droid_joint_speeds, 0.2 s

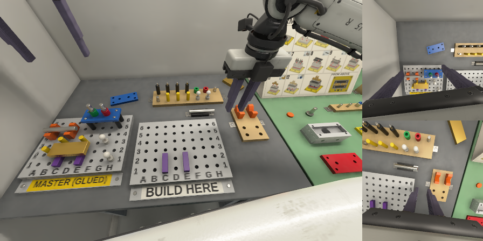R joints 96 56 -78 115 -79 104 -111, 398 -243 955, 0 1 -100, -14 -99 -1, 29. L joints 125 21 -118 50 123 -101 24, 571 233 1088, 0 0 -100, 0 -100 0, 128. Torso joints 290. Base. Head -12 51. Camera 144 -16 1253, 61 -13 -78, -21 -98 0

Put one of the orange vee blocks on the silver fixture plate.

[-0.03, 0.27, -0.14, -0.40, -0.20, -0.07, -0.70, 0.77, 0.00, -0.01, 0.00, -0.01, 0.00, -0.01, -0.01, 0.00, -0.005, 0.000, 0.000, 0.00, 0.00, 0.00]
